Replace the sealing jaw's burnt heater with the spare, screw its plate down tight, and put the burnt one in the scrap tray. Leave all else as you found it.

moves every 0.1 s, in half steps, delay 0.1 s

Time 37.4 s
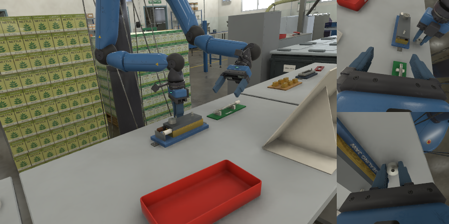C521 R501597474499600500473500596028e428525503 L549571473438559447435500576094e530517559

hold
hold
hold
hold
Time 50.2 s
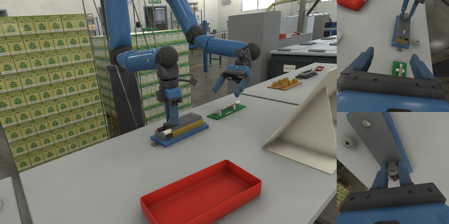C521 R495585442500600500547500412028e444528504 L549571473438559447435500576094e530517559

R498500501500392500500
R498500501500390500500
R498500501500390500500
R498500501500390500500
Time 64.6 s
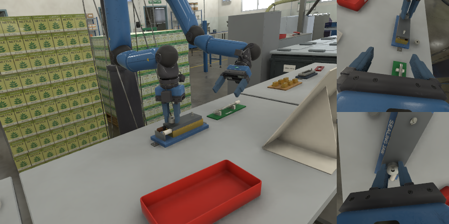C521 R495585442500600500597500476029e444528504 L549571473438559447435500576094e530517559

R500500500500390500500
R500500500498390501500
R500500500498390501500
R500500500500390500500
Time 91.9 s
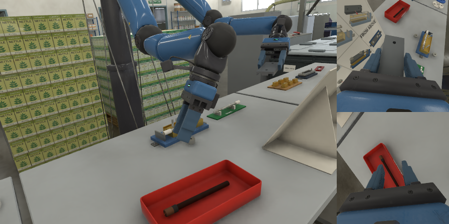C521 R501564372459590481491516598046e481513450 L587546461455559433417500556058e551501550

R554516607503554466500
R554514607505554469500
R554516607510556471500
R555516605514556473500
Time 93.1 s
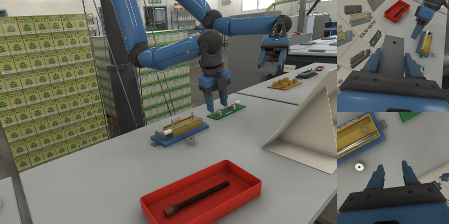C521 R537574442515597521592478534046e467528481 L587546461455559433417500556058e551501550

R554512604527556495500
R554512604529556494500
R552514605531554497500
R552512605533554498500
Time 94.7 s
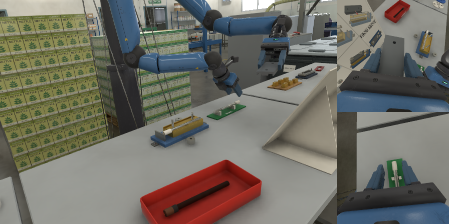C521 R568582505551574543564501423046e460530493 L587546461455559433417500556058e551501550

R524528519499502498500
R524538519
R516538513
R504534505
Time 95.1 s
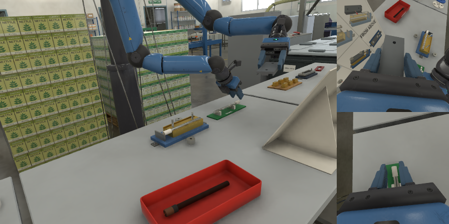C521 R573588509552574543563500423032e465529492 L587546461455559433417500556058e551501550

R500524500
R497514500
R497506500
hold
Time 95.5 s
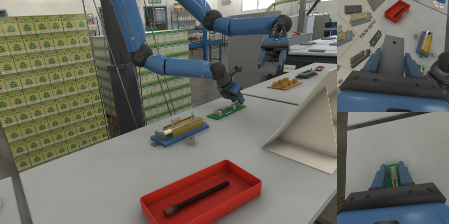C521 R574594509552574543563500423032e467529492 L587546461455559433417500556058e551501550

hold
R500498500498500501468
hold
R498498501500500500500
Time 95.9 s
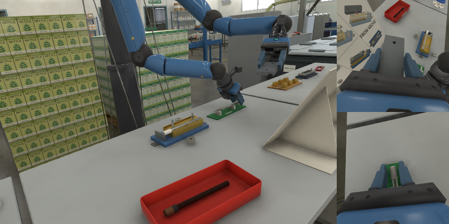C521 R574594509552575542563500423032e467529492 L587546461455559433417500556058e551501550

R498500501
hold
hold
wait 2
R500482500
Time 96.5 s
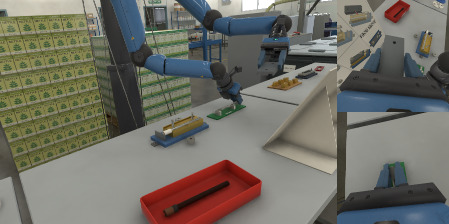C521 R574594509552575542563500423015e467529492 L587546461455559433417500556058e551501550

R496464498499498498500
R479452484486484493500
R459446470473464486500
R436456452459444480500
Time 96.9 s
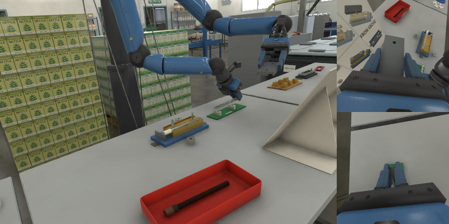C521 R572588508551575542567495426015e464529492 L587546461455559433417500556058e551501550

R421472441448430473500
R416480435447422471500
R415482433447420474500
R413484435447418474500
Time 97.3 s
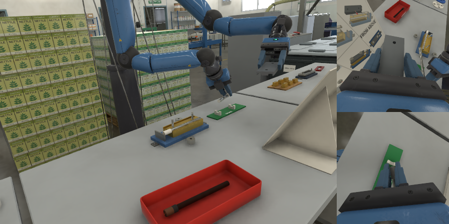C521 R556580495546580538588461474015e452530494 L587546461455559433417500556058e551501550

R413486435448418476500
R413488435451418476500
R417490436453418482500
R424494441455428496500
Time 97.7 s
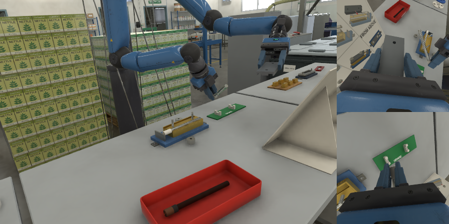C521 R538577481541585533573448544015e443529499 L587546461455559433417500556058e551501550

R428498446455440512500
R432500448456446522500
R436500449458450528500
R437500451463450531500
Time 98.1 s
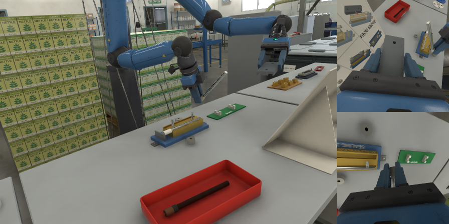C521 R521576469523595520542472586015e442529501 L587546461455559433417500556058e551501550

R437500451466450534500
R437500451470450536500
R437500451473450539500
R435500451477450541500
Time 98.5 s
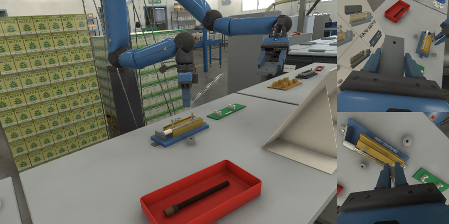C521 R508576458495600498509503600015e442529500 L587546461455559433417500556058e551501550

R435498451479452544500
R436498452482454547500
R439498452486454549500
R439498452490456550500
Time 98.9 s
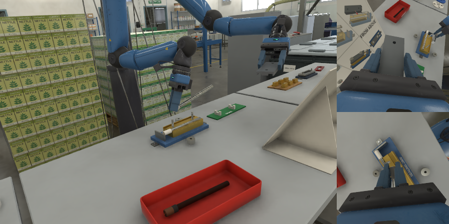C521 R494576447468592476470514594015e442529499 L587546461455559433417500556058e551501550

R443496454493462551500
R455496465495470541500
R471498478498480528500
R485498489497490515500
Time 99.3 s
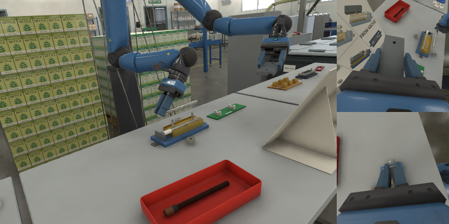C521 R482576437448575460442503581015e442529499 L587546461455559433417500556058e551501550

hold
hold
R498500501
R498502501
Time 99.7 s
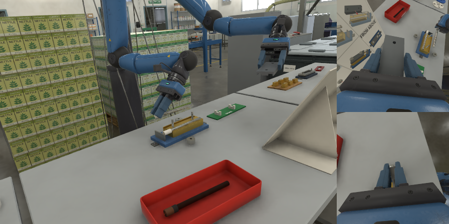C521 R480576436445571456438500578015e442529499 L587546461455559433417500556058e551501550

R498510501
R500520500
R500534500
R498544501
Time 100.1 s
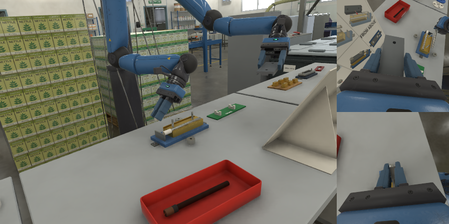C521 R480579436445571456438500579015e442529499 L587546461455559433417500556058e551501550

R500540503
R501530504
R504518505
R505508506
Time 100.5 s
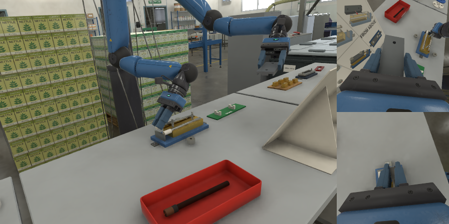C521 R480587436445571456438500579015e443529499 L587546461455559433417500556058e551501550

R505508506503500497500
R503512503506500495500
R500510500503500495500
R500508500502500496500
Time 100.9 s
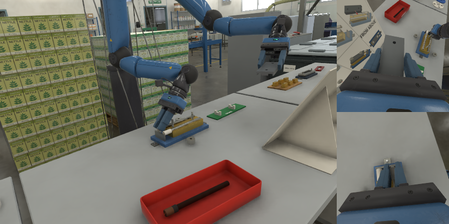C521 R481590437447574458438500579015e443530498 L587546461455559433417500556058e551501550

hold
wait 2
R500500500
hold
hold
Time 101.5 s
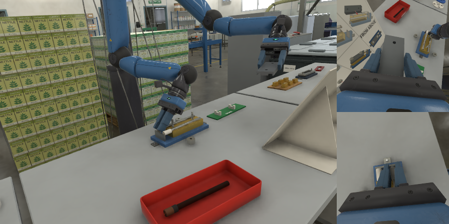C521 R481590437448575459438500579015e443529499 L587546461455559433417500556058e551501550

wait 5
R500498500500500500510
R500500500500500500509
hold
hold
R498498501
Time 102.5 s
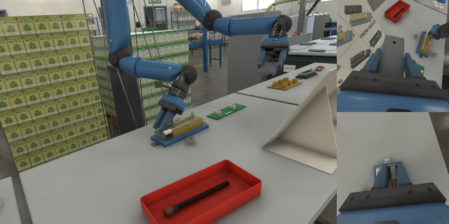C521 R481590437448574459438500578025e443530499 L587546461455559433417500556058e551501550

R498492501 L490502501
R498482501 L473506496498502501500
R498466501 L447514493498506501500
R497446500500500500524 L423520489498508501500
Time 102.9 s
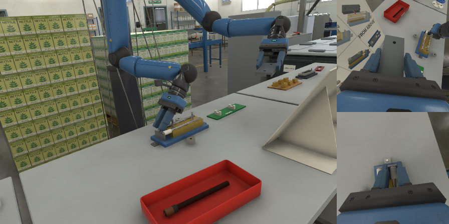C521 R481588437448575459438500578024e443529499 L584547461454559433417500556058e549502550

R490440485 L406526488498510501500
R479446463498500501500 L399526486497512500500
R470464439498500504500 L401528485498510501500
R463484419497500505500 L401528485497510503500
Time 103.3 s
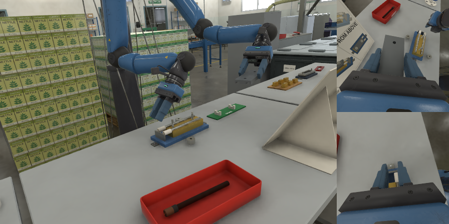C521 R479577433448574458438500578033e442529500 L565552458449558436422500562058e538511552

R459496411497500505500 L403528485497510503500
R460498413495500504500 L402530486498512501500
R466498429495500504500 L402528486498512501500
R476498450 L400528487498510501500
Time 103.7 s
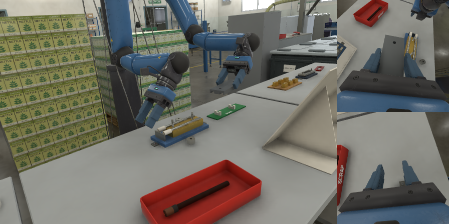C521 R471575415445572457438500579048e448530498 L543559454444557440427500568058e528516553

R487498472498498501500 L400528487498510501500
L402528489498510501500
L403528488498510501500
L405526486497510503500
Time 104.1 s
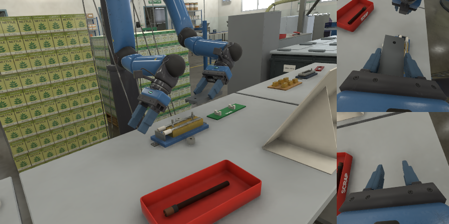C521 R467574408445571456438500578048e450530496 L521566451439556444432500574058e519519553

R500500500 L420530489497508503500
L444540492498506501500
L469538497500504500500
L490526501
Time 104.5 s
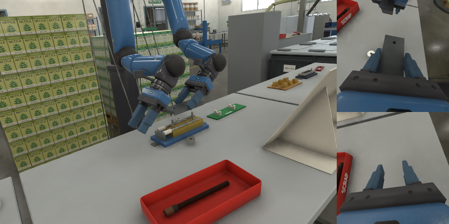C521 R467574408445571456438500578048e450530496 L503574448435554447437500578058e514519551

L500514500
hold
hold
hold
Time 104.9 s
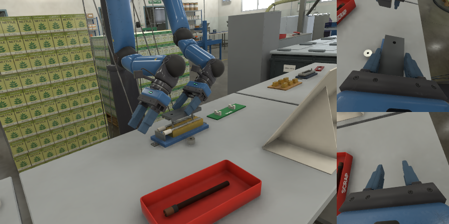C521 R467574408445571456438500578048e450530496 L502578448434554448438500578058e514518549

L501500502
L501504502
L501506502
L500506500
L500506500
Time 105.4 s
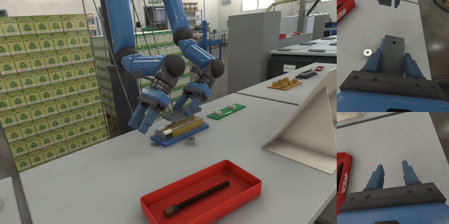C521 R467574408445571456438500578048e450530496 L502579448434554448438500578058e514518549

L500508500
L500508500
L500508500
L501508502
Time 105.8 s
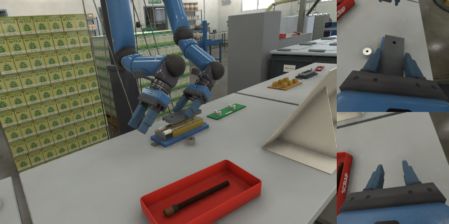C521 R467574408445571456438500578048e450530496 L502581448434554448438500578058e515517548

L501508502501500502500
L500508500
L500508500
L500506500
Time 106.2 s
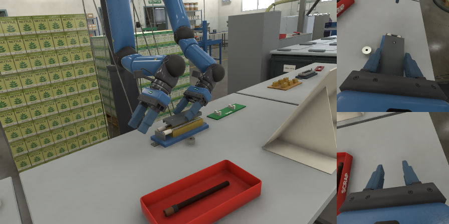C521 R467574408445571456438500578048e450530496 L502583448434554448438500578058e515516546

L500506500
L500508500
L500510503
L501508502
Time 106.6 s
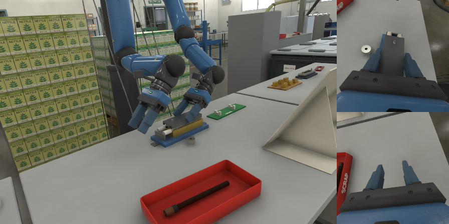C521 R467574408445571456438500578048e450530496 L502585448434554448438500578058e516515545

L500508500
L500504500
hold
hold
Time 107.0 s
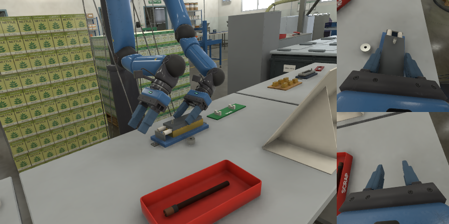C521 R467574408445571456438500578048e450530496 L502587448434554448438500578058e517514543

L500500500500500500518
hold
hold
hold
hold
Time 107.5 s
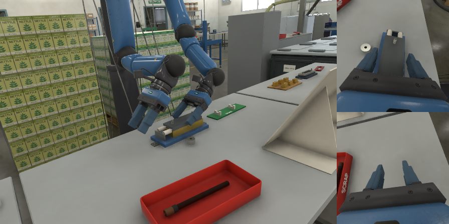C521 R467574408445571456438500578048e450530496 L502587448434554448438500578076e517514543

hold
L500498503
L500492503
L500480500
L499464498
